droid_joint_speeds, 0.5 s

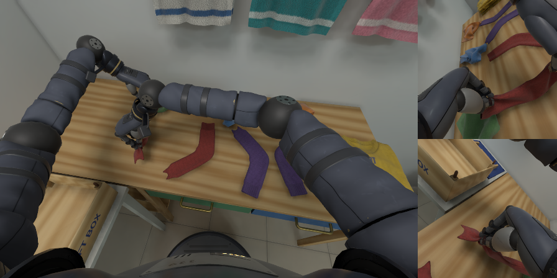R joints 75 -8 -87 69 88 -54 -22, 446 246 875, 0 1 -100, -9 100 1, 0, tips 15 40 126, 23 49 125, 5 50 126, -13 47 122, -28 49 109. L joints 64 32 -42 55 89 -93 -74, 626 246 904, 0 0 -100, -2 100 0, 0, tips 14 -40 125, 19 -53 126, 3 -49 126, -13 -47 122, -27 -49 109. Torso joints 657. Base. Head 0 54. Camera 123 0 1358, 58 0 -81, 0 -100 0

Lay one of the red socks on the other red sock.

[0.10, 0.18, 0.00, 0.36, -0.15, -0.02, 0.44, 1.00, 0.000, 0.000, 0.000, 0.000, 0.000, 0.000, 0.000, 0.000, 0.000, 0.000, 0.000, 0.000, 0.000, 0.000, 0.000, 0.03, -0.11, -0.03, 0.00, -0.02, -0.03, 0.01, 1.00, 0.000, 0.000, 0.000, 0.000, 0.000, 0.000, 0.000, 0.000, 0.000, 0.000, 0.000, 0.000, 0.000, 0.000, 0.000, 0.000, 0.000, 0.000, 0.000, 0.00, 0.00]
